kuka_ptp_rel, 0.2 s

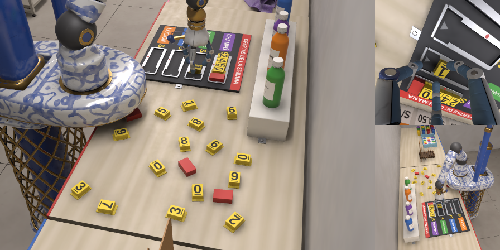R joints -56 36 -12 116 14 29 -55, 340 298 55, -1 0 -100, 2 100 0, 54, tips 0 -42 147, 29 13 148, -28 13 148. Torso joints 584. Base. Camera 601 -959 945, -17 71 -68, 97 22 0

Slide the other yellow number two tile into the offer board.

PTP_REL {A1 2.90, A2 -2.84, A3 -2.05, A4 3.30, A5 1.27, A6 -0.19, A7 0.18}
GRIP(67.5)
SET_thumb({thumb_x 0.0, thumb_y 0.1, thumb_z 0.0})
SET_index({index_x 2.9, index_y 2.8, index_z -0.4})
SET_middle({middle_x -3.2, middle_y 3.1, middle_z -0.4})
